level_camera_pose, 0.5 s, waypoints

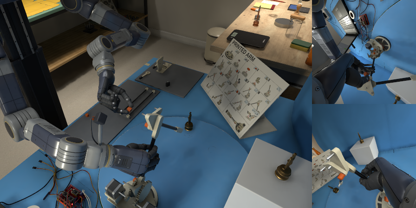R -17 579 473, 46 52 72, 84 2 -55, 1, tips 15 38 124, 21 52 125, 4 54 125, -12 56 121, -27 52 109. L -97 523 597, 80 28 -52, 59 -48 65, 4, tips 15 -33 124, 16 -58 125, 6 -45 63, -10 -42 56, -22 -42 51. Base. Camera 816, 0 65 76, 100 1 0
R496645368546552572584502445001t500500500i500500500m500500500r500500500l500500500 L476631399580528448559452565004t500500500i500500500m500500500r500500500l500500500 B500500500

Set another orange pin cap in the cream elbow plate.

R496645368546552572583503445000t501515495i498492497m500497498r500497499l500498499 L487620387582503443550447569000t501489497i501510497m500501500l501501501
